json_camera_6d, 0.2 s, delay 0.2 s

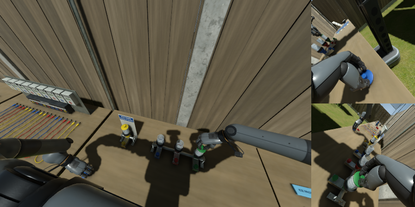R 285 265 625, 0 72 69, -96 -20 21, 7, tips 16 37 124, 25 61 124, 6 60 124, -13 55 120. L -459 449 665, -2 73 68, -96 -20 19, 28, tips 17 -24 124, 26 -69 124, 6 -69 125, -15 -69 121. Base. Camera 813, 0 -73 -68
{"right": {"position": [0.285, 0.265, 0.625], "rotation": [-0.293, 0.660, -0.692, -0.956, -0.201, 0.214], "gripper": 0.007, "thumb": [0.016, 0.037, 0.124], "index": [0.025, 0.061, 0.124], "middle": [0.006, 0.060, 0.124], "ring": [-0.013, 0.055, 0.120]}, "left": {"position": [-0.459, 0.449, 0.665], "rotation": [-0.275, 0.655, -0.704, -0.961, -0.201, 0.188], "gripper": 0.028, "thumb": [0.017, -0.024, 0.124], "index": [0.026, -0.069, 0.124], "middle": [0.006, -0.069, 0.125], "ring": [-0.015, -0.069, 0.121]}, "base": [0.000, 0.000, 0.000]}

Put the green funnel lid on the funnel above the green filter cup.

{"right": {"position": [0.285, 0.266, 0.625], "rotation": [-0.307, 0.656, -0.689, -0.952, -0.210, 0.224], "gripper": 0.007, "thumb": [0.016, 0.036, 0.124], "index": [0.025, 0.062, 0.124], "middle": [0.006, 0.061, 0.124], "ring": [-0.013, 0.056, 0.120]}, "left": {"position": [-0.459, 0.449, 0.666], "rotation": [-0.275, 0.655, -0.704, -0.961, -0.202, 0.187], "gripper": 0.018, "thumb": [0.017, -0.029, 0.124], "index": [0.026, -0.065, 0.124], "middle": [0.006, -0.064, 0.125], "ring": [-0.014, -0.062, 0.121]}, "base": [0.000, 0.000, 0.000]}
